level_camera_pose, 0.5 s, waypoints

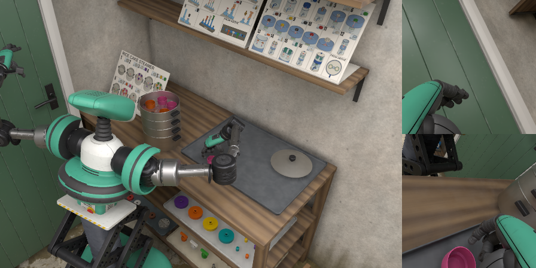R 59 1204 1316, 0 100 -1, -99 0 11, 40, tips 15 9 124, 15 85 125, 6 44 74, -10 40 66, -21 39 59. L -771 743 1412, 9 62 78, 20 75 -63, 96, tips 15 12 123, 21 -106 124, 4 -106 125, -13 -107 122, -28 -104 102. Base. Camera 2052, 0 63 78, 100 0 0
R515801579500600499401500511040t500500500i500500500m500500500r500500500l500500500 L307686603509562578520575437096t500500500i500500500m500500500r500500500l500500500 B500500500

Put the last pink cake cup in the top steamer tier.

R515805579500600499401500511040m500500499r500499500l501500500
